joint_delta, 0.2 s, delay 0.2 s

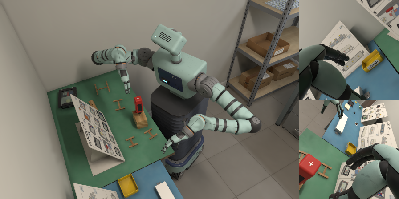R joints 85 66 -26 131 132 -107 67, 382 -110 305, 0 0 -100, 61 80 0, 58, tips 13 4 104, 18 75 105, 4 75 105. L joints 9 77 1 142 51 -59 68, 463 267 148, 43 -12 -89, -86 23 -45, 81, tips 13 10 103, 18 -89 104, 3 -89 105. Torso joints 185. Base. Camera 985 637 1165, -51 -48 -71, -66 75 -4

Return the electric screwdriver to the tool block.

done
